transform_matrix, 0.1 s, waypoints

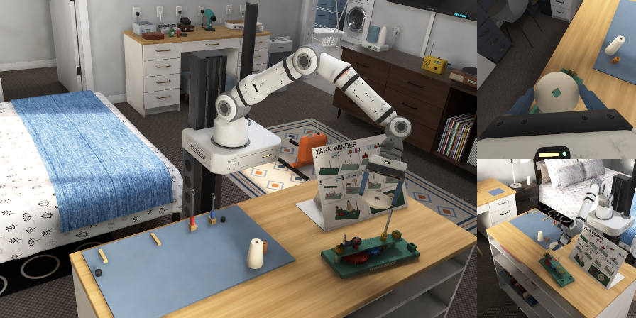R 744 94 1095, 31 -53 -79, -87 -50 0, 89. Base. Camera 1436 -959 1811, -71 52 -47, 56 83 8
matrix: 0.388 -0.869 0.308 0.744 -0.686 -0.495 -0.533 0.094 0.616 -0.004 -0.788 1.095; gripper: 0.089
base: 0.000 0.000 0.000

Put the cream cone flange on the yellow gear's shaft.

matrix: 0.419 -0.843 0.338 0.761 -0.668 -0.538 -0.514 0.138 0.615 -0.010 -0.788 1.096; gripper: 0.079
